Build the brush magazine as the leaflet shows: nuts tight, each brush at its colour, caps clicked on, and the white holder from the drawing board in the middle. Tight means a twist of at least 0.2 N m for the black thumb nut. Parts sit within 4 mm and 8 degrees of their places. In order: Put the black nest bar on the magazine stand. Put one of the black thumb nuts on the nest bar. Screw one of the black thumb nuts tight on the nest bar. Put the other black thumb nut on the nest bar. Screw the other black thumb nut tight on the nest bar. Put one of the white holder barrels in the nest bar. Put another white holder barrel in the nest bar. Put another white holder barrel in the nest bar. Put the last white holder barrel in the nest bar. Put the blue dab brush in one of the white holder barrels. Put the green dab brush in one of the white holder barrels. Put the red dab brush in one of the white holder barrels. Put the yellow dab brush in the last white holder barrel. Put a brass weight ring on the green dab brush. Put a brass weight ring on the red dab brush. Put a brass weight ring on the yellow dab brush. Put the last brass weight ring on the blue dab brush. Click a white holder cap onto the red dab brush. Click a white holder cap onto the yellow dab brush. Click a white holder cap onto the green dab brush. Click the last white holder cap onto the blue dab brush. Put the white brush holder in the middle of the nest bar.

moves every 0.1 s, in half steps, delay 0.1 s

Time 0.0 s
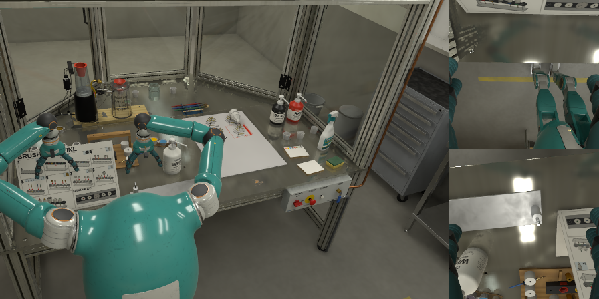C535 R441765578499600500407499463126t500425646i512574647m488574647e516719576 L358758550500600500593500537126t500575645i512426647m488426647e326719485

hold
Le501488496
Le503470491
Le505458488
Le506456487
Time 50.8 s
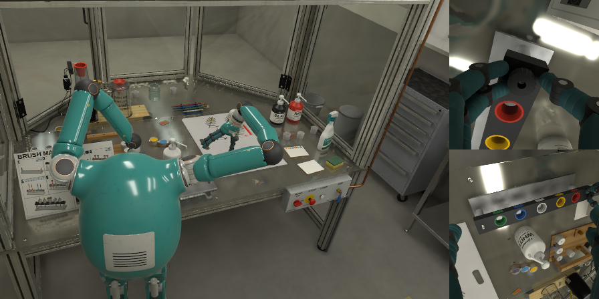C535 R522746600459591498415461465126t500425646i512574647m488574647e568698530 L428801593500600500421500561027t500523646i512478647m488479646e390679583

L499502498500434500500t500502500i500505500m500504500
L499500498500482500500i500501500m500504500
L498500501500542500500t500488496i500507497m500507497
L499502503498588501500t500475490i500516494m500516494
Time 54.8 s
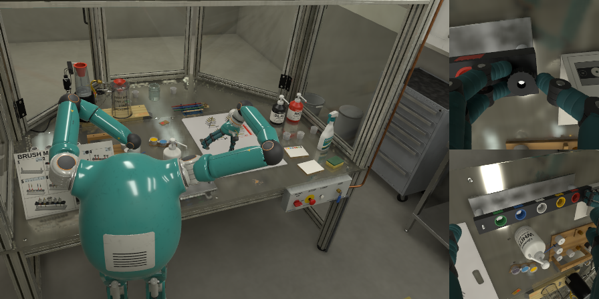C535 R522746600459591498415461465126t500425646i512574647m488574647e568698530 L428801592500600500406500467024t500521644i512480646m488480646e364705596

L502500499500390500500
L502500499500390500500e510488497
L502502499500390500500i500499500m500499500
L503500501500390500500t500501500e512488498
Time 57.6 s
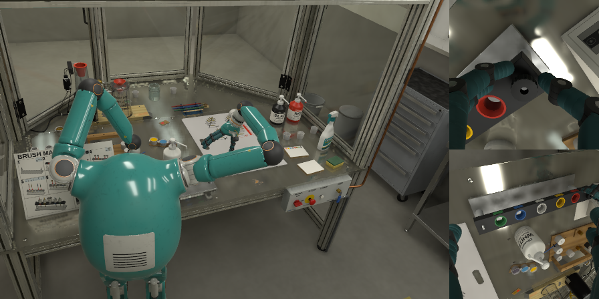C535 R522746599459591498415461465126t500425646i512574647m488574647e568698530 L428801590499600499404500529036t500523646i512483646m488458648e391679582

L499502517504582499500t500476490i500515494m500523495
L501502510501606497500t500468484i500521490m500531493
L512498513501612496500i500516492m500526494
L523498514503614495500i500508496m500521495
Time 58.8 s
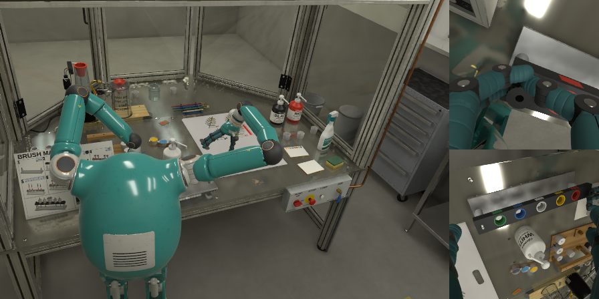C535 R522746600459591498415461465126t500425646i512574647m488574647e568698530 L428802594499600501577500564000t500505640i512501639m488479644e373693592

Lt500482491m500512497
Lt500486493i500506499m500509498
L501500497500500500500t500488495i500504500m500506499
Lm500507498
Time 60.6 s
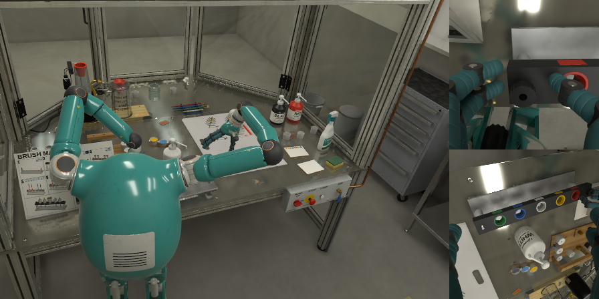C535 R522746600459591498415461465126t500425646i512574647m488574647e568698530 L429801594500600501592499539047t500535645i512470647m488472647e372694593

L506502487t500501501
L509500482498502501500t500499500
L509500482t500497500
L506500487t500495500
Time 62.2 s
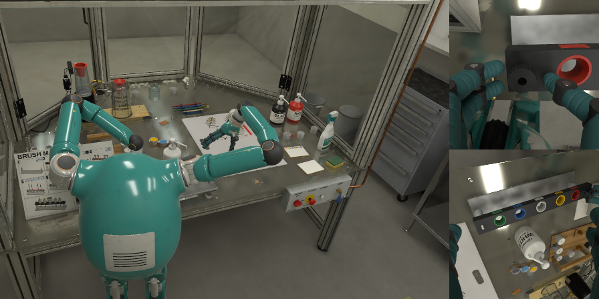C535 R522746600459591498415461465126t500425646i512574647m488574647e568698530 L431801590500600500592500538039t500528646i512472647m488472647e363711598

hold
hold
hold
hold
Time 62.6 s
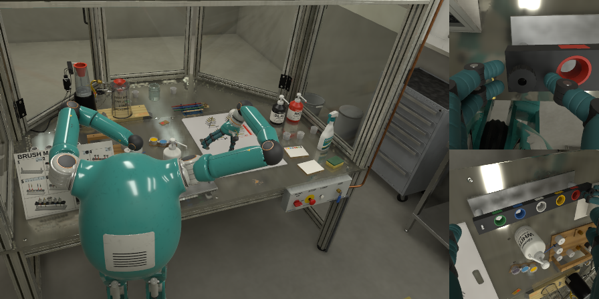C535 R522746600459591498415461465126t500425646i512574647m488574647e568698530 L431801590500600500592500538040t500529646i512472647m488472647e362716598

hold
L499500503t500496500i500504500m500504500
L499500504497494499500t500492498i500506499m500506499
L499500504497458499500t500482494i500514496m500514496
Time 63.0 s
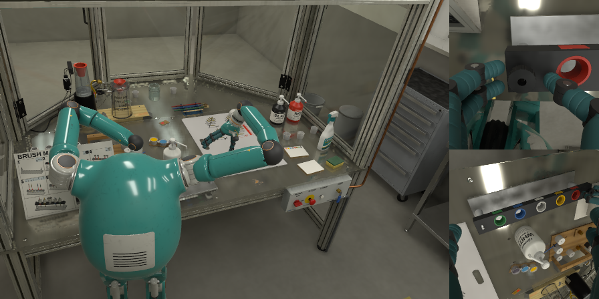C535 R522746600459591498415461465126t500425646i512574647m488574647e568698530 L431801590500600500592500540034t500526645i512475647m488474647e361716598

L499500503500420500500t500473489i500521493m500521493
L498500501501404502500t500504502i500498501m500498501
L497500499501400502500t500510504i500493503
L497500499500400500500t500511504i500491503m500493503
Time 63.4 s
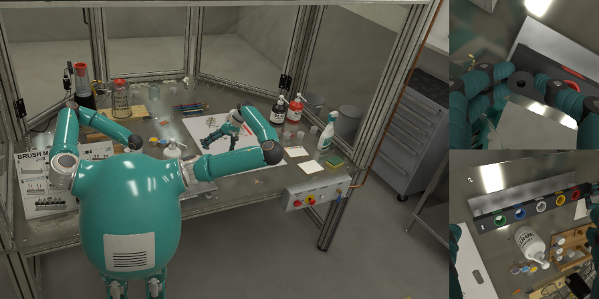C535 R522746600459591498415461465126t500425646i512574647m488574647e568698530 L430801590500600500548500588025t500521644i512480646m488479646e361716598

L498500501500400500500i500495501m500496501
L498500501500400500500t500502500i500499500m500499500
L498502501500400500500
L497500499500400500500m500501500e502492499
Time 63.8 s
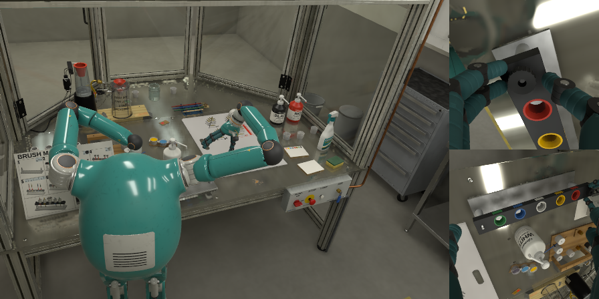C535 R522746600459591498415461465126t500425646i512574647m488574647e568698530 L430801590500600500475500597034t500526646i512476647m488475647e360716598

L499500498500400500500t500499500
L499500498500400500500t500499500
L499500498500408500500
L499500498500442500500
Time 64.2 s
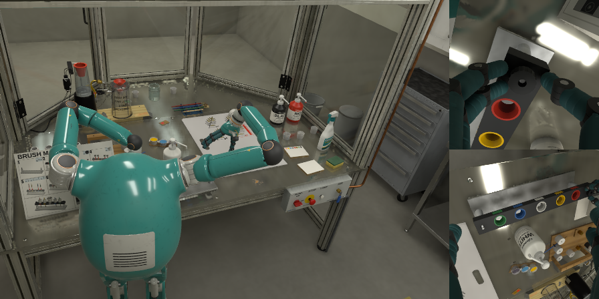C535 R522746600459591498415461465126t500425646i512574647m488574647e568698530 L430801590500600501417500555033t500526646i512476647m488476647e360715598

hold
L500500500500496500500
hold
hold
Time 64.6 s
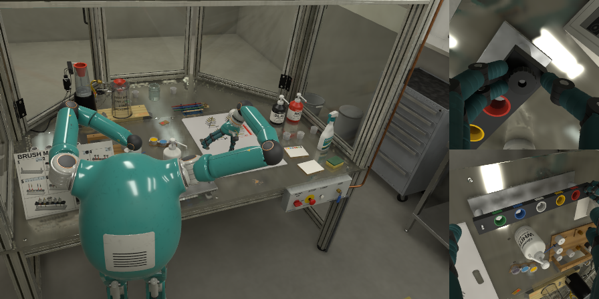C535 R522746600459591498415461465126t500425646i512574647m488574647e568698530 L430801590500600501412500547033t500525646i512476647m488476647e360715598

hold
hold
L501500502
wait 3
Lt500494500i500505500m500506500
hold
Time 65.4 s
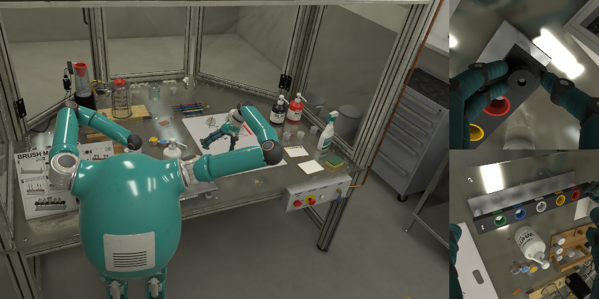C535 R522746600459591498415461465126t500425646i512574647m488574647e568698530 L430801590500600501412500547031t500525646i512476647m488477647e360715598

Lt500494500i500505500m500506500
Lt500495500i500505500m500505500
Lt500496499i500503499m500504499
Lt500490496i500507497m500508497
Lt500489495i500507497m500508496
Lt500492496i500505498m500507497
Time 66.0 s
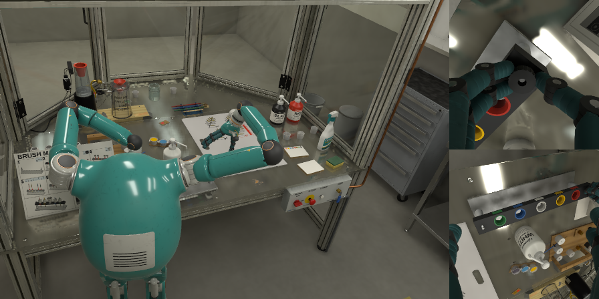C535 R522746600459591498415461465126t500425646i512574647m488574647e568698530 L430801590500600501412500547017t500517645i512483646m488483647e360716598

L500498500500526500500t500490496i500507498m500509497
L503498501500570500500t500487495i500510497m500511497e502496499
L503498501500600500500t500484493i500512496m500513495
L503498501500608500500
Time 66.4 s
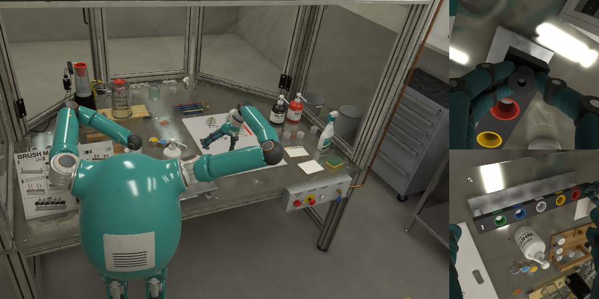C535 R522746600459591498415461465126t500425646i512574647m488574647e568698530 L430801590500600501440500580016t500517645i512483646m488484646e361715598

L503498501500610500500t500483493i500513496m500514495
L503498501500610500500i500512496m500513495e502498499
L503498501500610500500t500484494m500512496
L502498499500610500500
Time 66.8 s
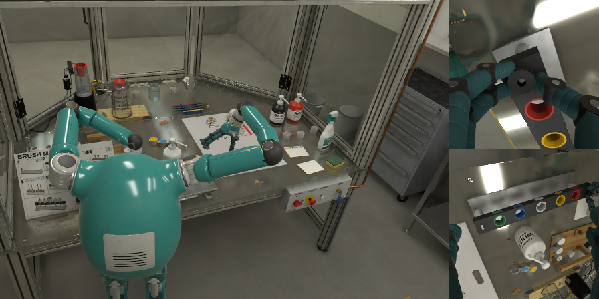C535 R522746600459591498415461465126t500425646i512574647m488574647e568698530 L430801590500600500519500598016t500516645i512483646m488484646e361716598

L502498499500610500500t500486494i500510496m500511496
L502498499499612498500t500488495i500509497m500510496e503498501
L502498499499612498500t500489496i500508497m500509497
L502498499502610499500t500490496
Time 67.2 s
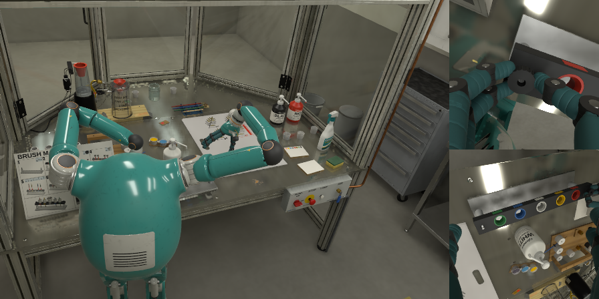C535 R522746600459591498415461465126t500425646i512574647m488574647e568698530 L431801590500600499585500552016t500516645i512483646m488483646e361717599

L501498497502610499500m500509497
L501498497500610500500t500491496i500508497e501498497
L500500500500610500500m500508497
L500500500499610498500
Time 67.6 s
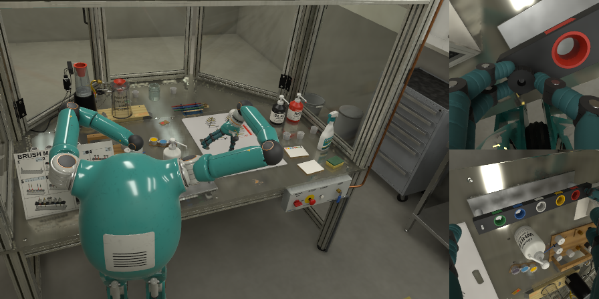C535 R522746600459591498415461465126t500425646i512574647m488574647e568698530 L431801590500600500596500473016t500517645i512483646m488483646e361717598

L499498498499610498500e498500501
L500498500500610500500t500489496m500509497
L500498500500612500500t500488495i500509497m500510497
L500498500500612500500
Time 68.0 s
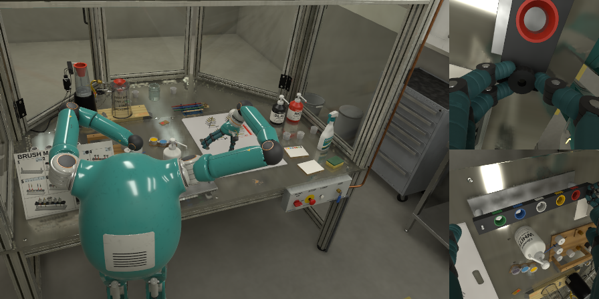C535 R522746600459591498415461465126t500425646i512574647m488574647e568698530 L430801589499600500544500410016t500517645i512483646m488484646e361718599

L500500500499610498500e499498498
L500500500499610498500
L500500500500610500500
L500500500500610500500
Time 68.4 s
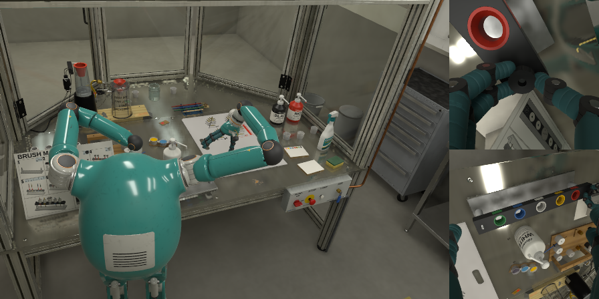C535 R522746600459591498415461465126t500425646i512574647m488574647e568698530 L430801589499600500464500407016t500517645i512483646m488484646e361718598

L500500500500612500500
L498500501499610498500t500489496i500507498m500508497e498496501
L500500500497582499500
L500500500498538501500
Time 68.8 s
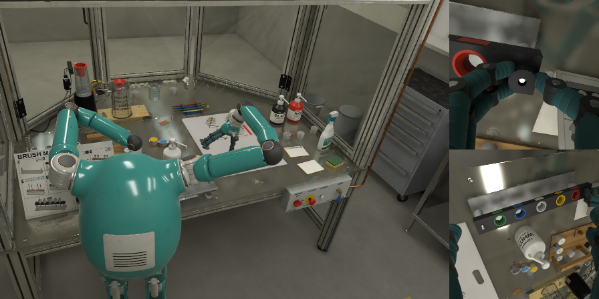C535 R522747600459591498415461465126t500425646i512574647m488574647e568698530 L430801590500600500410500456016t500517645i512483646m488484646e360718599

hold
hold
Lt500492497i500505498m500505498
L500500500500492500500t500497499i500502499m500502499
L501500497500454500500t500501500i500499500m500499500
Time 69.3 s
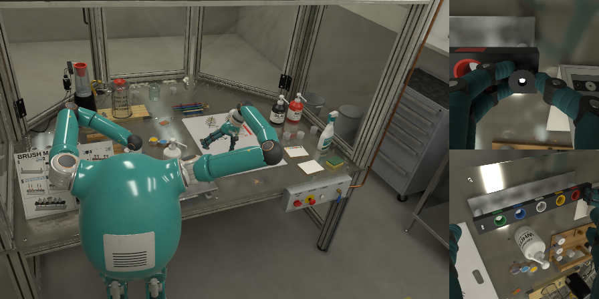C535 R522746600459591498415461465126t500425646i512574647m488574647e568698530 L430801590500600500409500459017t500517645i512483646m488484646e360718599

L501500497500416500500t500502500i500498500m500498500
L501500497500398500500t500503500i500496500m500497500
L502500499501394502500t500504500i500495500m500496500
L502500499498394501500t500505500i500494500m500495500e504496499
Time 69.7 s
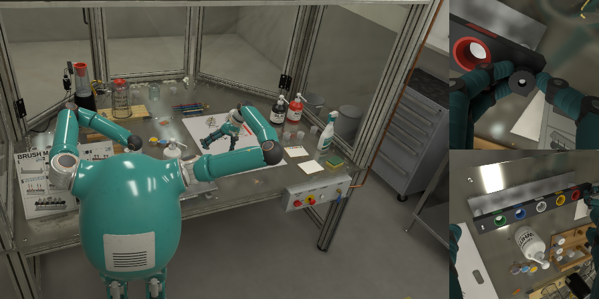C535 R522746600459591498415461465126t500425646i512574647m488574647e568698530 L430801589500600500450500414023t500520646i512480646m488481646e360718599

L503500501500394500500i500497500m500495500
L503500501500394500500m500497500
L502500499500394500500m500499500
L501500502500394500500
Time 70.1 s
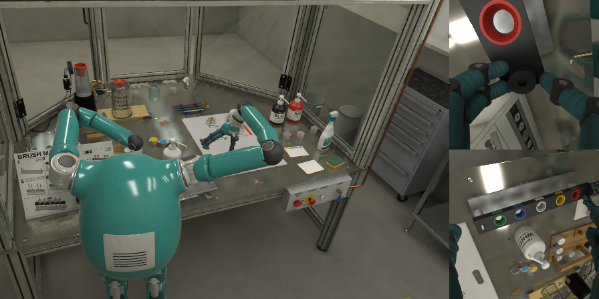C535 R522746600459591498415461465126t500425646i512574647m488574647e568698530 L431801589500600499527499404031t500525646i512477646m488476646e361718599

L501500502500394500500e502494499
L501500502500394500500
L501500502501394502500
L501500502501394502500
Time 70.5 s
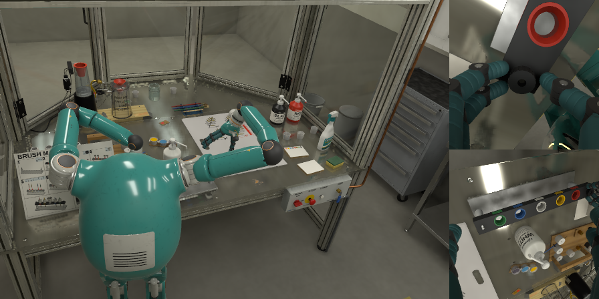C535 R522746600459591498415461465126t500425646i512574647m488574647e568698530 L431801590500600499588499452031t500525646i512477646m488476646e361717599

L501500502500394500500
L501502502500394500500e499496498
L501500502500394500500t500496500i500503500m500503500
L499500503500394500500t500489500i500510500m500511500
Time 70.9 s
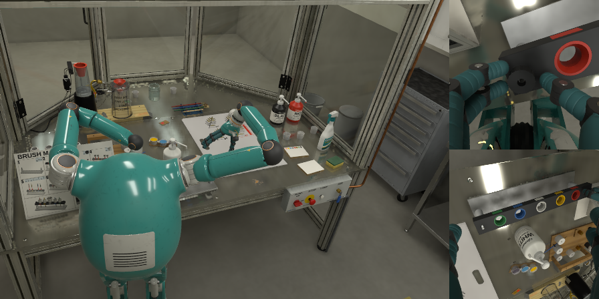C535 R522746600459591498415461465126t500425646i512574647m488574647e568698530 L431801590500600500596500529031t500525645i512477646m488476646e361717598

L499502503500402500500t500488496i500508498m500508498
L498500501500438500500t500477490i500518494m500518494
L500500500500482500500t500472483i500523489m500523489
L502500499500534500500t500473485i500522491
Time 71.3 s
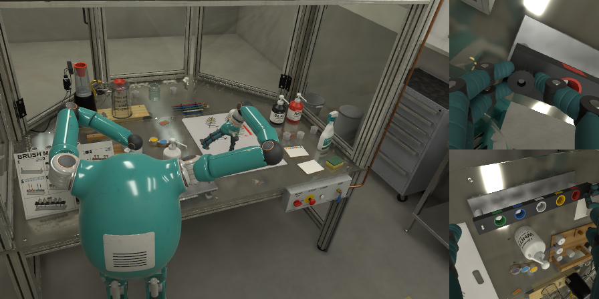C535 R522746600459591498415461465126t500425646i512574647m488574647e568698530 L431801590501600500566499575017t500516644i512483646m488483646e360717598

L501500497500574500500t500477489i500518493m500518493e504494501
L501498497500590500500t500482492i500515495m500515495
L501498497500592500500
L499498498500592500500
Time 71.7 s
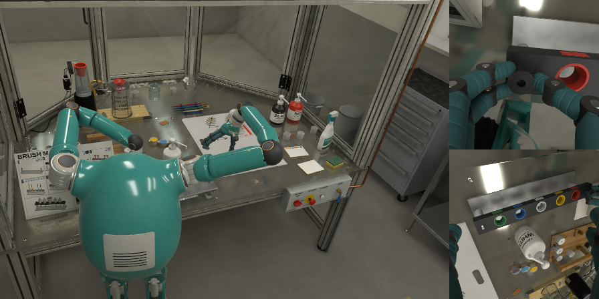C535 R522746600459591498415461465126t500425646i512574647m488574647e568698530 L431802590500600500591500541015t500516644i512484645m488484645e361717599

L499500498500594500500
L499500498500594500500e500498500
L499500498499590498500
L499500498499582498500
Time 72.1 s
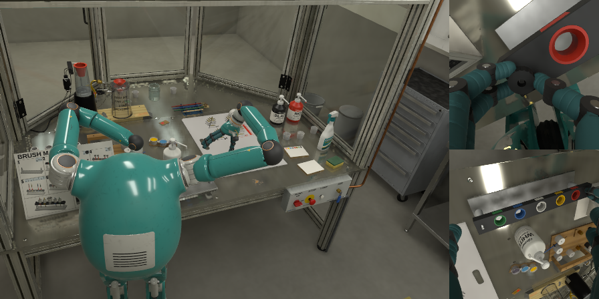C535 R522746600459591498415461465126t500425646i512574647m488574647e568698530 L431801590500600500593500464015t500516644i512484646m488484646e361717599

L499500498500572500500
L500500500500568500500
L500500500500562500500e499496498
L500500500499538498500
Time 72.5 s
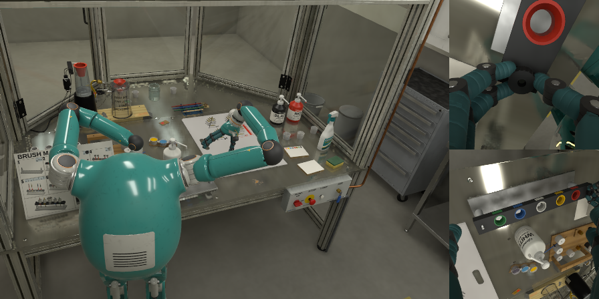C535 R522746600459591498415461465126t500425646i512574647m488574647e568698530 L431801589499600500566500425015t500516644i512484646m488484646e361718599

hold
hold
Lt500478489i500517493m500517493
L500500500500504500500t500473486i500521491m500520491
